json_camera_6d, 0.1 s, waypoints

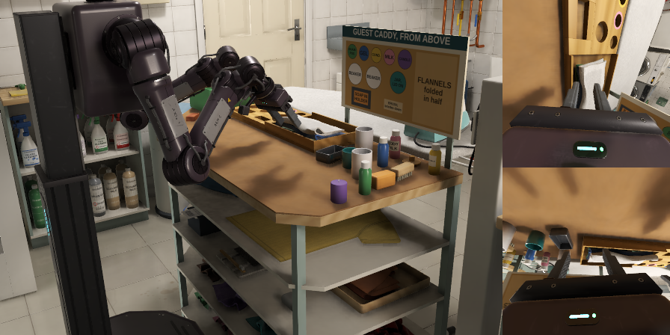R 109 -135 1558, 54 61 59, -63 -17 75, 62. L 50 -223 1799, 60 59 54, 64 -76 12, 28. Base. Camera 528, -4 -94 -34
{"right": {"position": [0.109, -0.135, 1.558], "rotation": [-0.555, 0.778, -0.294, -0.635, -0.167, 0.754], "gripper": 0.062}, "left": {"position": [0.050, -0.223, 1.799], "rotation": [-0.478, -0.273, 0.835, 0.642, -0.758, 0.119], "gripper": 0.028}, "base": [0.000, 0.000, 0.000]}

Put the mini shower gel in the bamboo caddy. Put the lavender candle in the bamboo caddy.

{"right": {"position": [0.103, -0.129, 1.551], "rotation": [-0.606, 0.777, -0.172, -0.554, -0.257, 0.792], "gripper": 0.062}, "left": {"position": [0.050, -0.223, 1.800], "rotation": [-0.478, -0.278, 0.833, 0.649, -0.750, 0.123], "gripper": 0.028}, "base": [0.000, 0.000, 0.000]}
